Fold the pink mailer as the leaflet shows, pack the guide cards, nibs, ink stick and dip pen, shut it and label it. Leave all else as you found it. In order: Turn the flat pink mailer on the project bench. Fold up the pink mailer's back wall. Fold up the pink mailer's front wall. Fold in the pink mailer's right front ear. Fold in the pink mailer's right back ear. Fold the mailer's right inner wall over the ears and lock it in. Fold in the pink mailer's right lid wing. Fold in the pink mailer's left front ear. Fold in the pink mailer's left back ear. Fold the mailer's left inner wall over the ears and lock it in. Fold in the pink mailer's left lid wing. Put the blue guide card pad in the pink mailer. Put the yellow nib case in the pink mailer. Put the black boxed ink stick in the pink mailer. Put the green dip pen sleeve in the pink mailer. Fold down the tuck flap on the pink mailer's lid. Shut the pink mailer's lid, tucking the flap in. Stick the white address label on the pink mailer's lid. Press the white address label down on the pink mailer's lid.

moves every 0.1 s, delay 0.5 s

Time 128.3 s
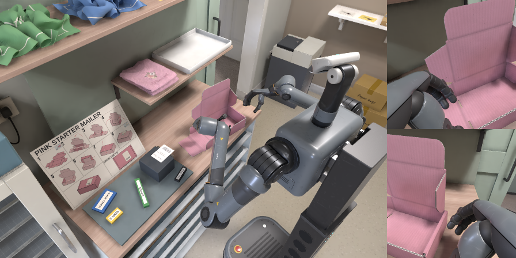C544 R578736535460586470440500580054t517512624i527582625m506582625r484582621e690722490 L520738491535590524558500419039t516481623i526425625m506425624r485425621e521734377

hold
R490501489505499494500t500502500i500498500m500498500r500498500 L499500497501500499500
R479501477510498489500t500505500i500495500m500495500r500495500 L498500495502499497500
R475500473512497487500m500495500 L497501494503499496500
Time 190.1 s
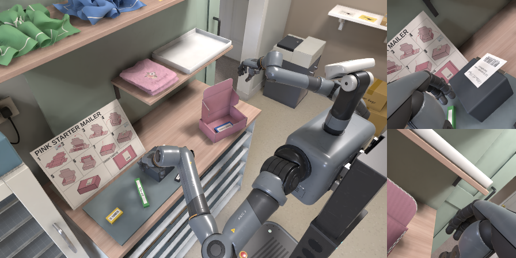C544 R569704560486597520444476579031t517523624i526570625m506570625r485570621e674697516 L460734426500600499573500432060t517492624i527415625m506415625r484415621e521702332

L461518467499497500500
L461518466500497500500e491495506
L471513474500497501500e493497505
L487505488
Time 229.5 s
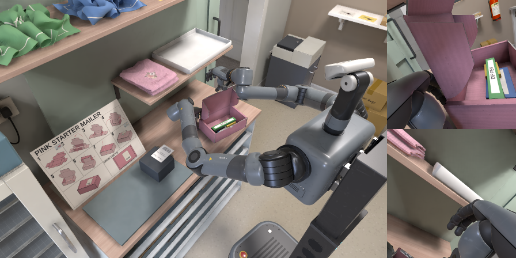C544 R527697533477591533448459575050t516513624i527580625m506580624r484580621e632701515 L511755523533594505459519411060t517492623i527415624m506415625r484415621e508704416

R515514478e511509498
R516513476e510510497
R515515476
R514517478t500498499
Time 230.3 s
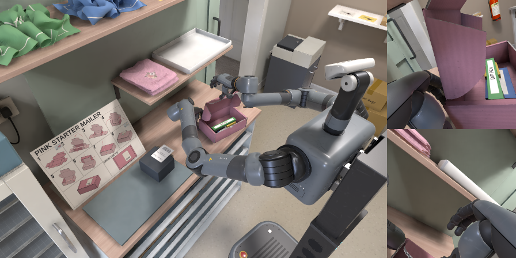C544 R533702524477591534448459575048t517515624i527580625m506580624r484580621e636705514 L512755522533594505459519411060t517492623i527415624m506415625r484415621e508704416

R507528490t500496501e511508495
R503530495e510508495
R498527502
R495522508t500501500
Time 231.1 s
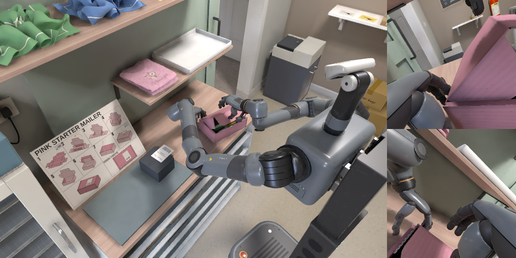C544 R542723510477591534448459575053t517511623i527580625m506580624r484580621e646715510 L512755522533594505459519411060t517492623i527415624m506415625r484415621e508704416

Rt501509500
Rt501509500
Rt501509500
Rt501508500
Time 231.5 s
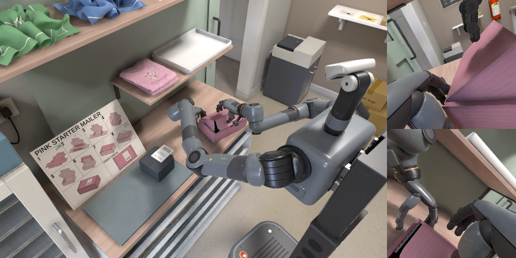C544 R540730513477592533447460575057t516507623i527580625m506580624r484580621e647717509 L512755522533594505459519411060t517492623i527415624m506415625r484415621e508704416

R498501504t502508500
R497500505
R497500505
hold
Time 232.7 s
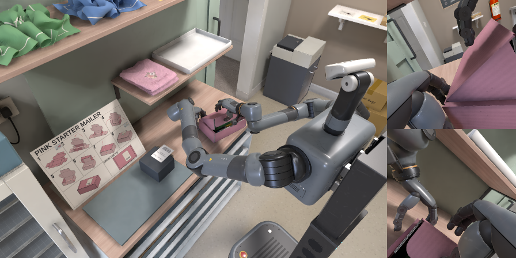C544 R539730515477591533447460575048t517515624i527580625m506580624r484580621e647716509 L512754522533594505459519411060t517492623i527415625m506415625r484415621e508704416

R503516496497500499500t502501500e504502498
R504511499493500496500
R504506501489500493500 Li500501501
R504502500488500491500
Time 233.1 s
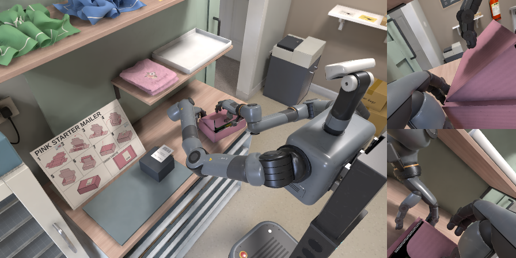C544 R539733514477592533448460575048t516515624i527580625m506580624r484580621e647717508 L512755522533594505459519411060t517492623i527415624m506415625r484415621e508704416

R504502497487501491500 L497500498
R504504497487501491500t499500500m500497500 L481501492
R503505497489500492500t499498500m500495500 L464500486
R501507497492500494500t499498500m500494500 L457499482
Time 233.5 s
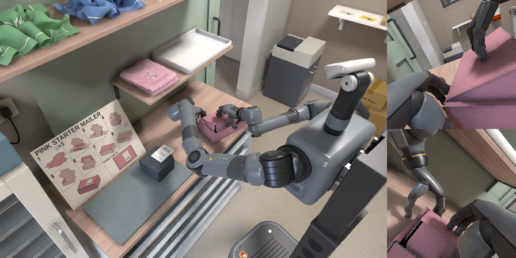C544 R541738513481595526446468578050t518514624i527580625m506581624r484580621e648718507 L512755522533594505459519411059t517492623i527415624m506415625r484415621e508704416

R500510498494500496500 L460499478i500499500e492491496
R500510499496500498500m500495500 L476496469e486497475
R502508499497499498500m500496500 L494493462e484505453
R503487503498498499500 L505489465503496502500i500500499e485507442
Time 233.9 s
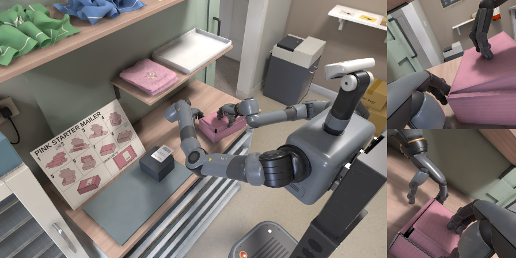C544 R543739511494599508444490582050t518515624i527580625m506584625r484580621e645718507 L506755520533594505459519411059t517492623i527416625m506415625r484415621e508703415

R505468510499495499500 L509484475507491504500
R508472524500489500500m500501500e514483514 L510483481508490504500
R512488536500484500500m500503500e527483513 L511482483508490504500
R513497541500482500500 L511482483508489505500
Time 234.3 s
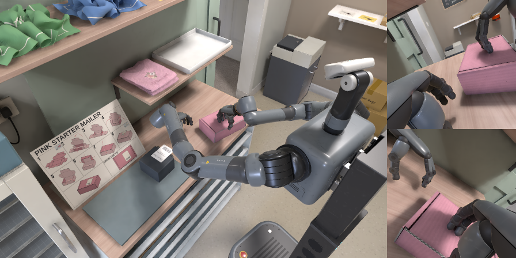C544 R543743511499600501443499582049t517514624i527580625m506579624r484580621e644718507 L493754508533594505459519411059t517492623i527415625m506415625r484415621e504701410

R514498540500482501500 L510483482508489505500
R514498539500482501500 L509483481508490504500
R513498539500482500500 L510483481508490504500
R513498540500482500500 L510484482508490505500
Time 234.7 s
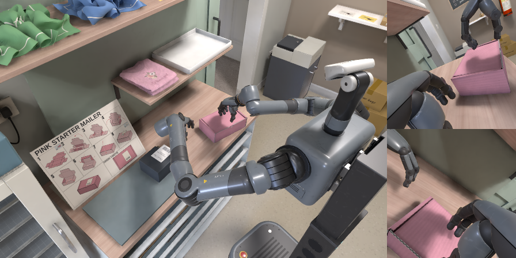C544 R546734517501600500433500575049t517514624i527580625m506578624r484580621e647714510 L496747497526595518469526408059t517492623i527416624m506415625r484415621e499703385

R512498537500483500500 L510485484508491505500
R508499523500489500500 L507490490505494503500e507500482
hold
hold
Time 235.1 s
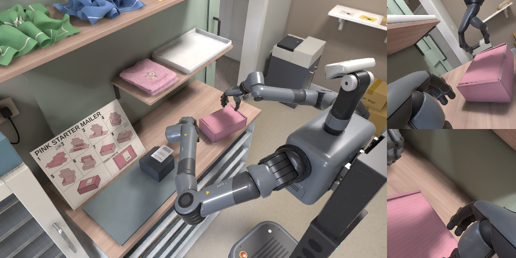C544 R551733535500600500415500553050t517513624i527580625m506580624r484580621e659708514 L500739490514594533482535408059t517492623i527416624m506415625r484415621e500698366

R499500500
hold
hold
Lt500501501i500498501
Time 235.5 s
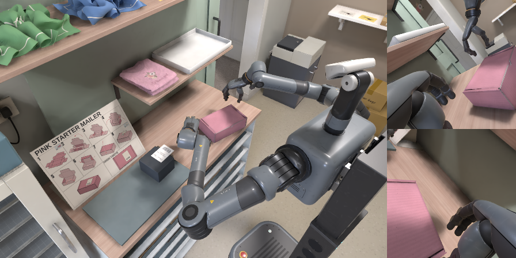C544 R555732548500600499406501535050t517513624i527580625m506580624r484580621e663702517 L503733484504591542490542410059t517492623i527416624m506415625r484415621e503696354

Lt500505501i501493501m500496500r501506499
Lt500512500i501489501m500489500r502526489
Lt500517499i502484499m500482500r503542466
Lt501516498i501485498m500482500r502535452
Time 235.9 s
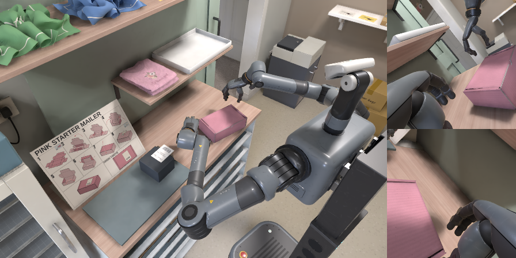C544 R555732548501600500406501535050t517513624i527580625m506580624r484580621e663702517 L503734484504591542490542410059t517492623i527416624m506415625r484415621e503696354

Lr501517460
Lm500495499r500503479
Lr500500493
Lt500501500
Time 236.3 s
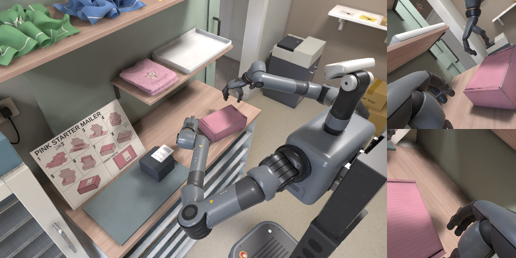C544 R555732548501600500406501535050t517513624i527580625m506580624r484580621e663702517 L503734484504591542490542410076t516500624i528406626m506408625r486433615e503696354

Rt499505500i500495500m500495500r500495500 L499500498501496500500t500495501i499505501m500505500
L498499494503490502500t500490501i499511501m500511500
Rt500505500i500495500m500495500r500495500 L497498490505485503500t499488501i499512501m500513500
Rt500504500i500495500m500495500r500495500 L496497489506483504500t499487500i499513500m500512500
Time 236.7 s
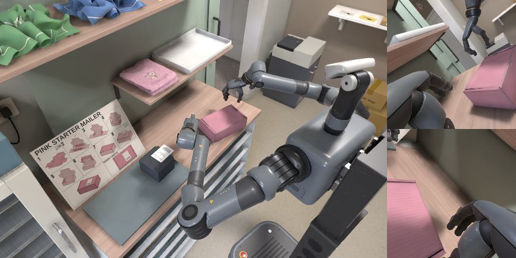C544 R555732548501600500406501535050t517513624i527580625m506580624r484580621e663702517 L503734484504591542490542410096t517512622i529394623m506393625r487460569e503696354

Rt500504500i500495500m500495500r500495500 L495497490506483504500t500486500i499512500m500512500
Rt500504500i500495500m500495500r500495500 L495498491505483504500t500486500i499512500m500512500
Rt500504500i500495500m500495500r500495500 L496499491505483504500t500486500i499512500m500512500
Rt500504500i500495500m500495500r500496500 L496498490505483503500t500488500i499512500m500512500
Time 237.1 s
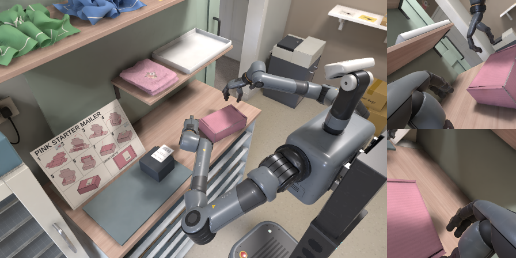C544 R555732548501600500406501535042t516517624i526576625m506576624r485576621e663702517 L502733483498590544498544410087t517505623i528402625m506401624r487460567e506701352

Rt500504500i500495500m500495500r500495500 L495498490505483503500t500490500i499512500m500512500
Rt500505500i500495500m500495500r500496500 L496498490505483504500t500499500i500501500m500501500
Rt500505500i500495500m500495500r500496500 L496499491505483504500t501490498i500505499m500505499r500500498
Rt500505500i500495500m500495500r500495500 L496498491505483504500t500499500i500503500m500504500r500500499
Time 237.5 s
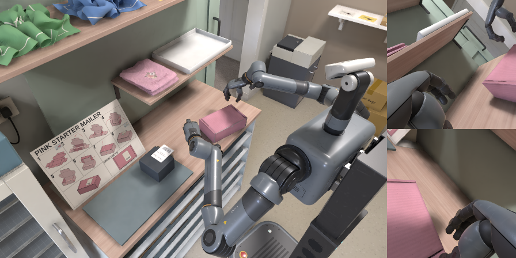C544 R555732548501600500406501535032t517522624i526570625m506570624r485570621e663702517 L499732478481585549519552417055t517489623i527417625m506416624r487460567e522720348

Rt500505500i500495500m500495500 L496498491505483504500t500498500e542517515
Rt500505500i500495500m500495500r500495500 L495498491505483504500t500497500i500502500m500502500
Rt500505500i500495500m500495500r500495500 L495499491505483504500t501484496i499508498m500507497r500500498e537509516
Rt500505500i499495500m500495500r500495500 L495499492505483504500t500501500i500501500m500501500r500500501e527505513
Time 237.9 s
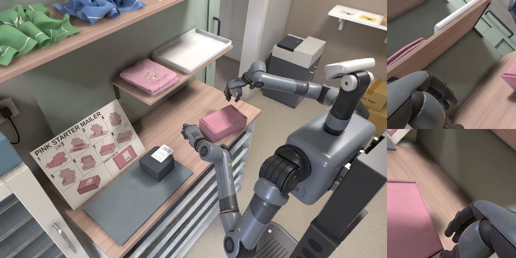C544 R555732548501600500406501535020t517527624i525564625m506564624r486565621e663702517 L497731474464580548536559428036t517479623i526427625m506426625r487460567e541734351

Rt500505500i499494500m500495500r500495500 L495499492504483504500t499504501i500498500m500499501e516503510
Rt500505500m500496500r500495500 L495498492504483504500i500495501e508502508
Rt500505500 L495497492505483504500e501501506
Rt500503499i500497499 L495498492505483503500e495501506
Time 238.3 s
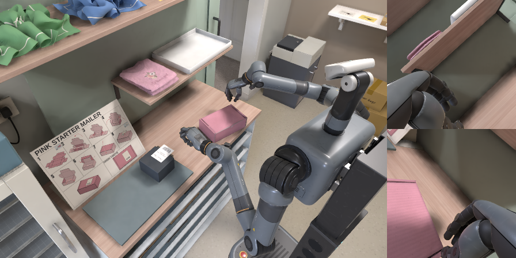C544 R555732548501600500406501535008t517533624i524558625m506557625r486559621e663702517 L494730469448574543550567445026t517474623i525432624m506431624r487460566e560742358

Rt501512495i499492497m500496498 L495498492505484503500e491502507
Rt503522490i499486494m500493497 L494498492505483504500e488502509
Rt502516494i499491496m500496498 L495498493504487503500e490502508
Rt501506498i500496498m500499499 Le495501504
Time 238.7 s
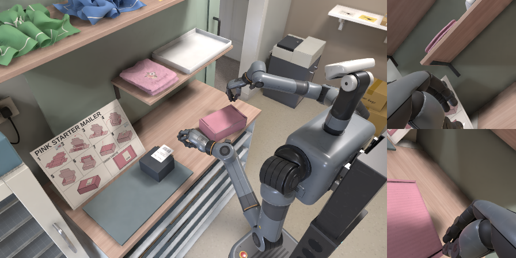C544 R555732548501600500406501535000t517538624i524552625m506552625r487553621e663702517 L492729465434568532558573463026t517475623i525431624m506431624r487460567e569744362

Rt501500500i500499499m500501500 L500500499500499500500
hold
hold
Rm500499500 L498516501501500502500
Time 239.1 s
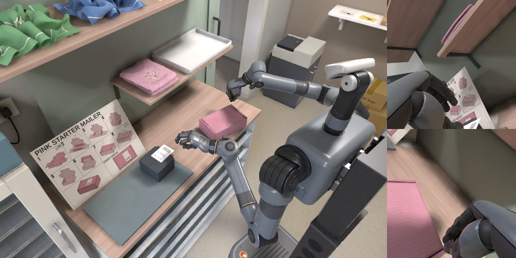C544 R555732548501600500406501535000t516542622i524551625m506550624r487552621e663702517 L489728462425563521560578482027t517475623i526431625m506431625r487460567e565744366

L495531502501500504500
L491533502501500505500
L487526502501500504500
L484515504
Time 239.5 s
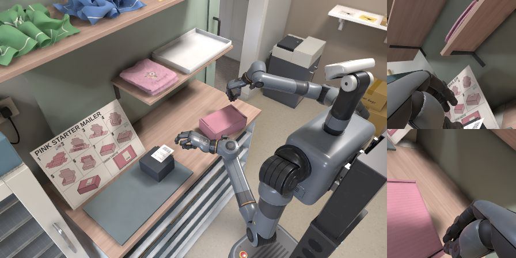C544 R555732548501600500406501535000t516541623i524552624m506551624r487552621e663702517 L489728461423562518560579486027t517475623i526431625m506431625r487460567e564744367

L482506505
L481500505
L482499504
L488499503
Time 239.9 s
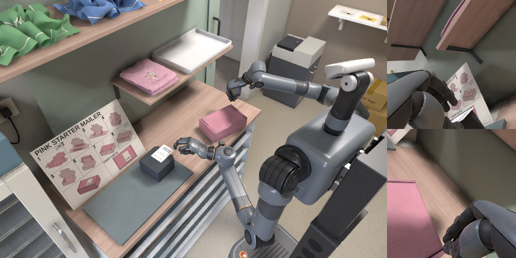C544 R555732548501600500406501535000t516541623i524552624m506551624r487552621e663702517 L487738462420557518556582487027t517475623i526431625m506431625r487460567e562744364

L496500501
hold
hold
hold
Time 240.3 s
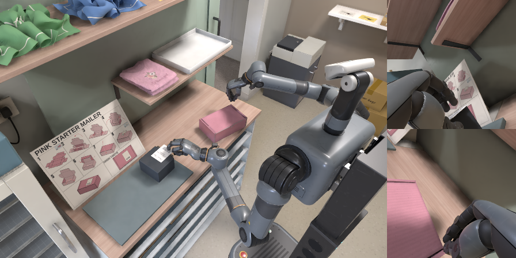C544 R555732548501600500406501535000t516541623i524552624m506551624r487552621e663702517 L478742464419556519555583488027t517475623i526431625m506431625r487460567e557744366

hold
Lt500495500i500505500m500505500
hold
Li500505500m500505500
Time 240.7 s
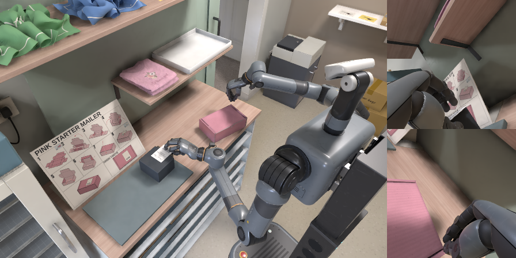C544 R555732548501600500406501535000t516541623i524552624m506551624r487552621e663702517 L476742464419556519555583487027t517475623i526431625m506431625r487460567e555744367

Lt500497500i500505500m500505500
Lt500497500i500505500m500505500
Lt500497500i500505500m500505500
Lt500497500i500505500m500505500
Lt500497500i500505500m500505500
Lt500497500i499505500m500505500
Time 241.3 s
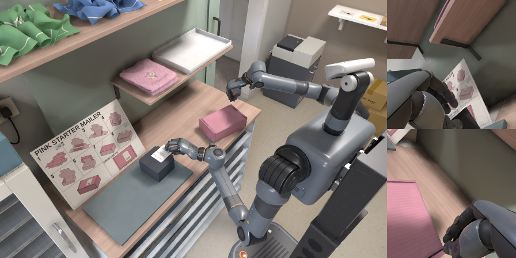C544 R555732548501600500406501535000t516541623i524552624m506551624r487552621e663702517 L476742464419556519555583487018t517471623i525435625m506436625r487460567e555744367

Lt500496501i499506500m500505500
Lm500501500
Lt500499500i500502499m500502499
Lt501495498i500503499m500504498r500500499
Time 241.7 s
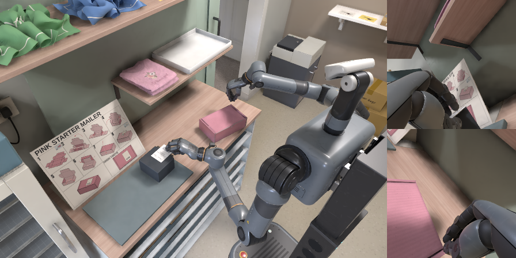C544 R555732548501600500406501535000t516541623i524552624m506551624r487552621e663702517 L476742464419556519555583487009t517467623i525441625m506442625r487460567e555744367

Lt501491496i500504498m500507496r500500497
Lt502487495i499506497m500508496
Lt501488496m500508496r500500497
Lr500500497
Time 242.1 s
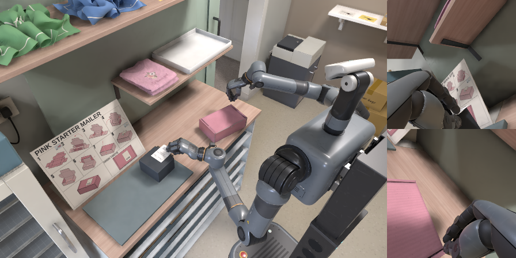C544 R555732548501600500406501535000t516541623i524552624m506551624r487552621e663702517 L476742464419556519555583487001t517464624i524447625m506446626r487460567e555744367

Lt501490497m500508496r500500497
Lr500500497
Lr500500497
hold
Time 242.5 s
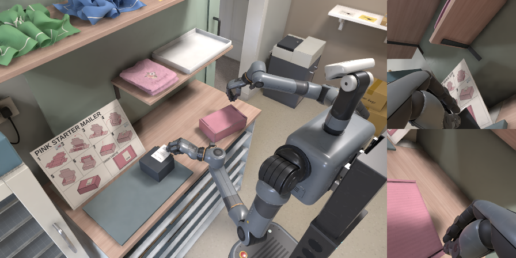C544 R555732548501600500406501535000t516541623i524552624m506551624r487552621e663702517 L476742464419556519555583487000t517462623i524448624m506446625r487460565e555744367

L501496500r500499497
L502488502
L504480504
L506473506t501493498i500505499m500505498r500499499
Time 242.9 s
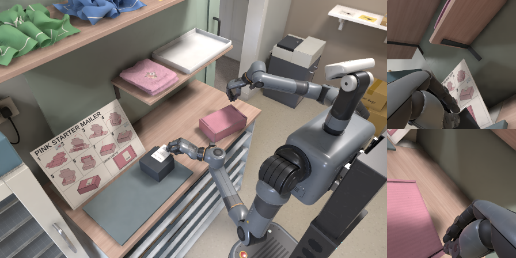C544 R555732548501600500406501535000t516541623i524552624m506551624r487552621e663702517 L476742464419556519554583487000t516461623i524448624m506446625r487460561e555744367

L509471508500502500500
L513471511500505500500r500499499e498500506
L518477513501509501500t501492497
L521488514501514501500
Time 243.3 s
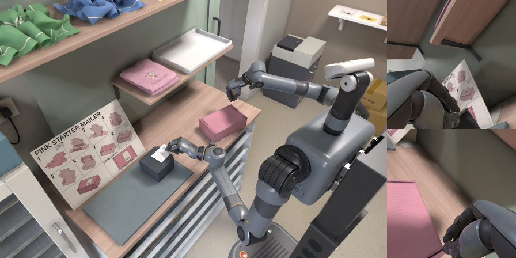C544 R555732548501600500406501535000t516541623i524552624m506551624r487552621e663702517 L476740464419556519555583487000t517461623i524448624m506448624r487459558e556744368

Rt501503500i500497500 L522497513501518501500
L522500513502519500500
Ri500497499 L522501513501518500500
L522500514501518501500
